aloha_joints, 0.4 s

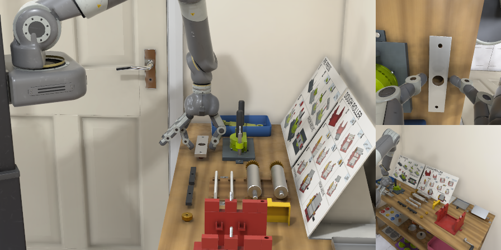R joints 15 61 31 102 -65 38 -110, 579 90 833, 0 0 -100, -88 48 0, 48, tips 0 -36 176, 30 125 157, 0 35 178, -30 123 159. Torso joints 887. Base. Camera -260 -1647 1551, 39 86 -32, 91 -41 0
[0.259, 1.073, 0.535, 1.783, -1.140, 0.670, -1.917, 0.31, 0.000, -0.036, 0.176, 0.030, 0.125, 0.157, 0.000, 0.035, 0.178, -0.030, 0.123, 0.159, 0.887, 0.000, 0.000, 0.000]

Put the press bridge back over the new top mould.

[0.259, 1.072, 0.533, 1.784, -1.141, 0.666, -1.914, 0.23, 0.000, -0.030, 0.175, 0.030, 0.125, 0.157, 0.000, 0.026, 0.178, -0.030, 0.125, 0.157, 0.887, 0.000, 0.000, 0.000]
